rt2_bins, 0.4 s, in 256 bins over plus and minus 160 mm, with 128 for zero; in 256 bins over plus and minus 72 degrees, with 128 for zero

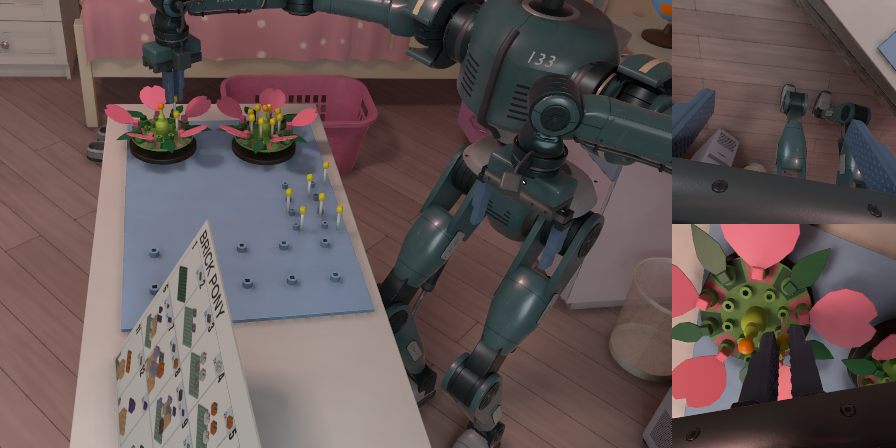R 459 -556 122, 0 0 -100, -100 -4 0, 11. L 409 252 257, 0 0 -100, 0 -100 0, 110. Base. Camera 1157 625 858, -57 -55 -61, -74 66 10

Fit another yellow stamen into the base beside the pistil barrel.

0 129 127 124 129 128 128 255 128 128 128 128 128 128 0 128 128 128
